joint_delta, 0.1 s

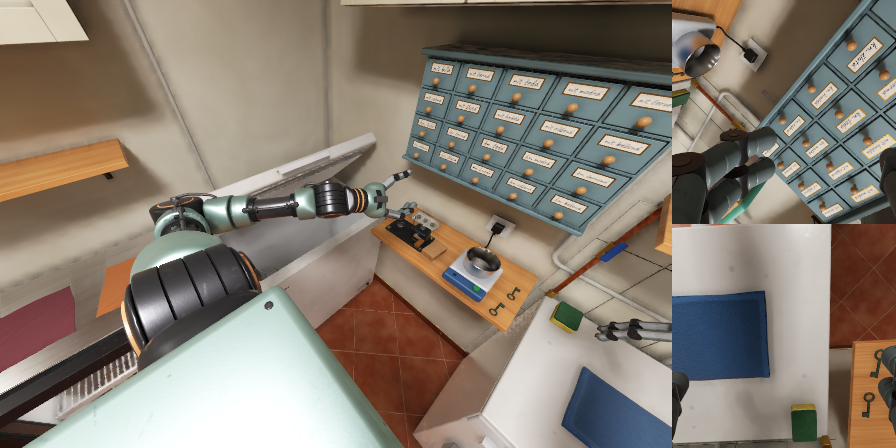R joints 57 0 58 0 -116 -90, 657 -237 1163, 0 0 -100, 0 100 0, 126, tips 0 -75 146, 12 74 147, -12 74 147. L joints -9 70 127 30 -24 -101, 575 308 1276, 91 -32 -25, 39 53 75, 71, tips 0 75 145, 12 -13 147, -12 -13 147. Torso joints 887. Camera 108 64 1653, 47 55 -69, 76 -65 0

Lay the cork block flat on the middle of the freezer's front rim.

R501500497500501500500 L571357490548372422499t500500500i500500499m500500499
